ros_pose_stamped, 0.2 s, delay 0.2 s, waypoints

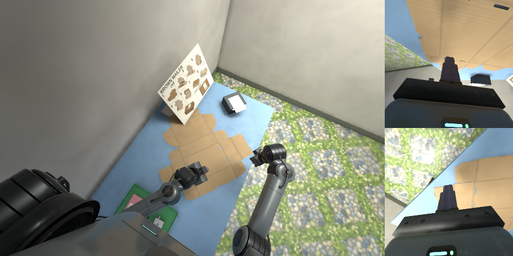R 481 -203 907, 0 0 -100, -85 53 0, 0. L 305 3 915, 43 -31 -85, 59 81 0, 0. Base. Camera 209 28 1712, 32 18 -93, 49 -87 0
right_pose: {position: {x: 0.4812, y: -0.2031, z: 0.9071}, orientation: {x: 0.486, y: -0.874, z: -0.002, w: 0.001}}
right_gripper: {position: 0.0000}
left_pose: {position: {x: 0.3051, y: 0.0026, z: 0.9154}, orientation: {x: 0.296, y: 0.915, z: -0.083, w: 0.262}}
left_gripper: {position: 0.0000}
base: {forward: 0.0000, left: 0.0000, turn_left: 0.000}

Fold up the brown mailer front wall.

right_pose: {position: {x: 0.4748, y: -0.1997, z: 0.8454}, orientation: {x: 0.484, y: -0.875, z: -0.002, w: 0.000}}
left_pose: {position: {x: 0.3057, y: 0.0013, z: 0.8519}, orientation: {x: 0.295, y: 0.916, z: -0.085, w: 0.259}}
left_gripper: {position: 0.0002}
base: {forward: 0.0000, left: -0.0005, turn_left: 0.000}
